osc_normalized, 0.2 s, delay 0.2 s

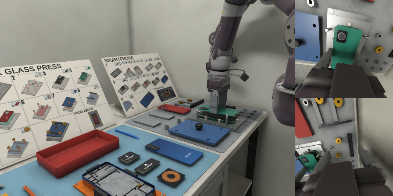R 468 -281 106, 1 0 -100, 1 -100 0, 88. L 374 -105 58, 1 0 -100, 1 -100 0, 71. Base. Camera 38 686 322, 65 -72 -25, -75 -66 -4

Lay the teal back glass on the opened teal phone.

[0.000, 0.000, 0.000, 0.000, 0.000, 0.000, -0.86, -0.001, -0.002, -0.006, 0.000, 0.000, 0.000, -0.46, 0.000, 0.000, 0.000]
